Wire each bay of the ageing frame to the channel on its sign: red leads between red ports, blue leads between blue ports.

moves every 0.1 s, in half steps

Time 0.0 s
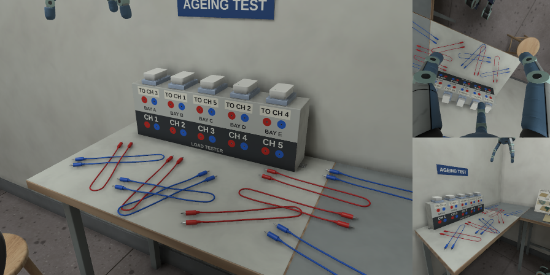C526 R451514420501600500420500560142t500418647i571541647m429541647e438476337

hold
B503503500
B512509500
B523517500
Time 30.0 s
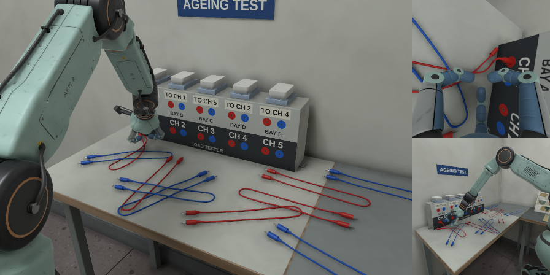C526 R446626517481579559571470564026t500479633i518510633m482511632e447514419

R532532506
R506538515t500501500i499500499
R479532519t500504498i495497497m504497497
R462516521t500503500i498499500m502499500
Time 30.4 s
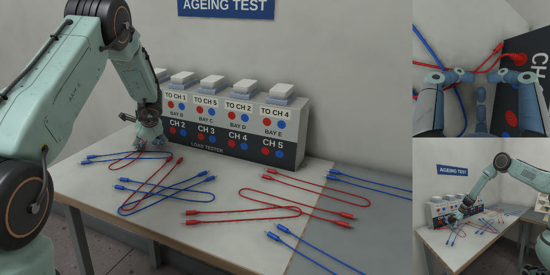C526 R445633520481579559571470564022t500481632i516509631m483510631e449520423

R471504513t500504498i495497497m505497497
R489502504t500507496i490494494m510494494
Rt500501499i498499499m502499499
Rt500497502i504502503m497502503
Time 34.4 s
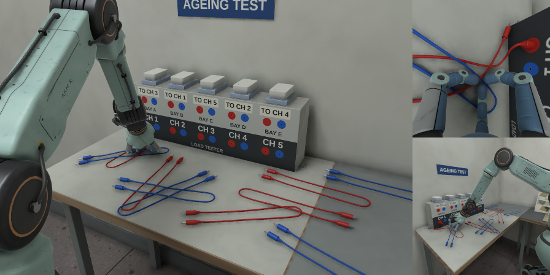C526 R444635513497579561585470543011t500487632i512507633m489509633e443516422

Rt500504501i495497500m503495500
Rt500504501i495497500m503496500
Rt500504501i495497500m503496500
Rt500504500i495497499m503496500
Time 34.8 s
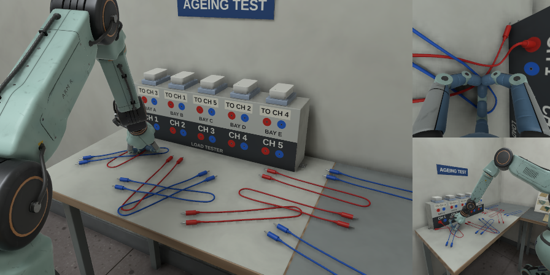C526 R445636513497579561585470543001t500492633i507504634m493506633e443517422

R503508505t500505500i495497499m503496500
Rt500505500i494497499m504496500
Rt500506499m504496499
Rt500503497i496498496m503496497
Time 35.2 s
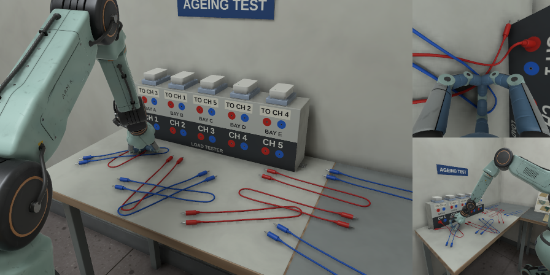C526 R445636513498579561585469543000t500494635i506503635m494506635e444517422

Rt500509493i489494490m509492491
Rt500513490i483490485m515489486
Rt500515489i481489483m517488484
hold
hold
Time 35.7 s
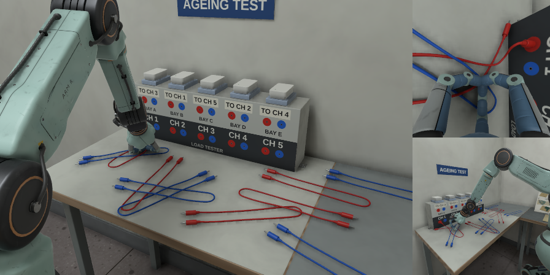C526 R445636513498579561585469543000t500494633i505503634m495506634e444517422

R500498500498502499500
R498490496497504500500
R498482493496504502500
R498474490493504502500t500511492i486492488m513490489
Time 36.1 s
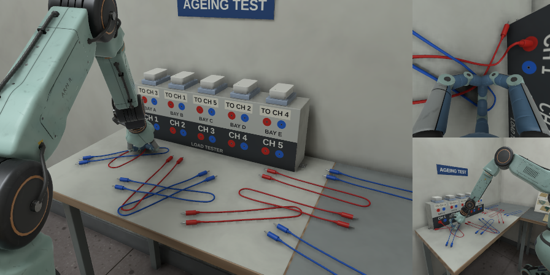C526 R445634513499580560586470542000t500494634i505503634m494506634e443515421

R496466483487508503500t500508495i490494492m509492493
R494460476482516500500
R492456472479518501500
R492454472479518501500t500509493i488493490m511491491
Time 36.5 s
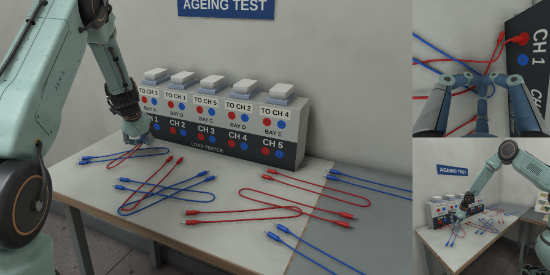C526 R444627508503586551589475537000t500494634i505503635m494506634e440508416

R493454471477520502500t500509494i489493491m510492492
R490456468477520502500
R485460459479520503500t500510493i488493489m511491490
R478462448481522505500t500511491i486492487m513490488
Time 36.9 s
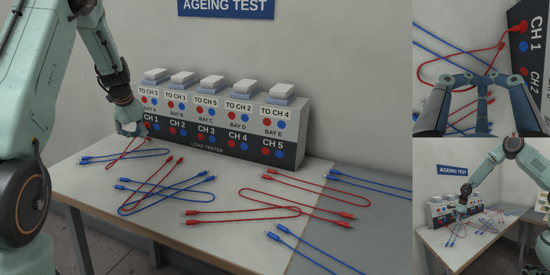C526 R442616499508593535595482526000t500494634i505503635m494506634e438501411

R476464444482522506500t500512491i484491486m514489487
R479466447483520504500t500513490i483490484m516488485
R486480467489512504500t500514488i482489482m517487483
R495494491t500514489
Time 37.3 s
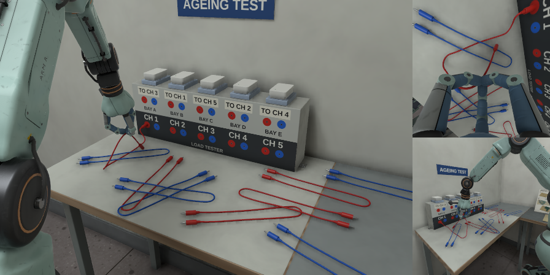C526 R437609489509597523598488514000t500494634i505503634m494506634e436495405

Rt500513490i484490485m515488486
R502500501498500499500t500509494i488493490m511491491
Rt500508495i490494492m509492493
hold
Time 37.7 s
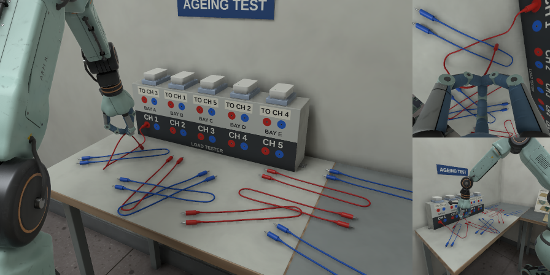C526 R437609489509597522598488514000t500494634i505503635m494506634e436496405

Rt500508494m509492492
hold
R498500493
R486502470503504500500
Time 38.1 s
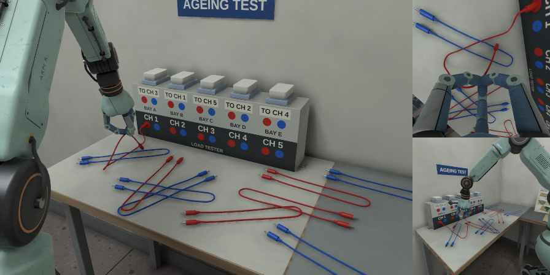C526 R437609488509597522598488514000t500494634i505503635m494506634e435495405

R473502444503506500500
R468502432503506500500
R468502432501506498500
R470502436501506498500
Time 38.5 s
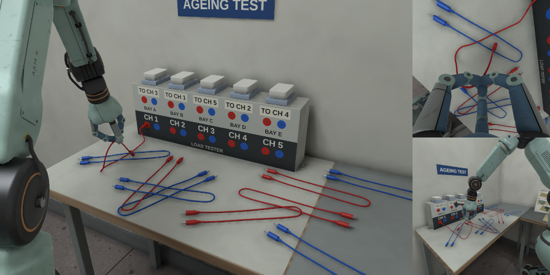C526 R431610475511596524599487509000t500494634i505503635m494506634e433489397

R473506439504506498500
R476522447509502495500
R480538458515498491500
R482546465518498491500
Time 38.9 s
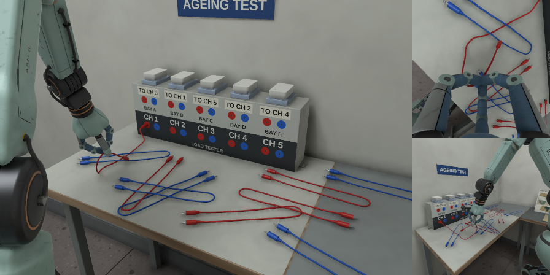C526 R426614464515594531598482506000t500494634i505503635m494506634e431486393

R481544466519496493500
R483542468519496493500
R486540476516498493500
R490540487514498496500
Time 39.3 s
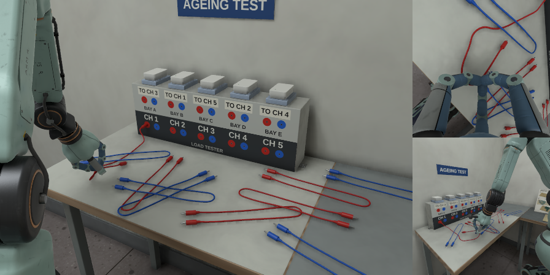C526 R422623458520588544597475506000t500494634i505503635m494506634e427489398

R494538492513496497500
R493538489512496495500
R493538489512498495500
R493536489511498496500
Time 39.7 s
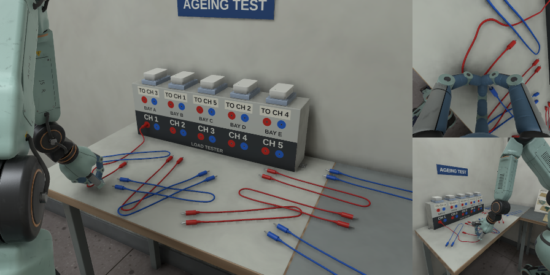C526 R421632456522583552596471506000t500494634i505503635m494506634e422496406

R497522495507498498500
hold
hold
hold
Rt500504495i494496493m505494494
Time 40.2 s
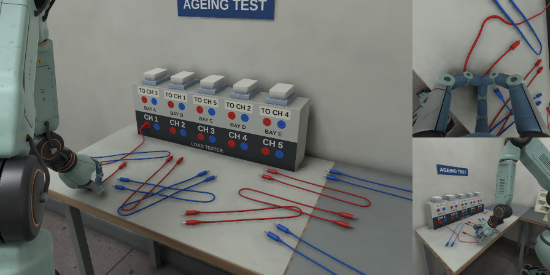C526 R420634455522581555595470506000t500494634i505503635m494506634e421498409

Rt500495498i503502496m497499497
Rt500489499i509506498m491503499
Rt500489499i510506499m490504499
Rt500492500
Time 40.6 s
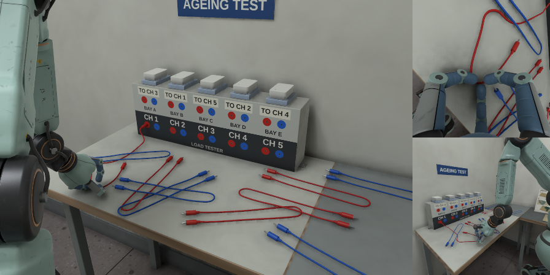C526 R420634455522581555595470506016t500483632i513508632m486508632e421498409

Rt500497500m496502500
hold
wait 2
R500498500t500498500i502501500m498501500
R500476500
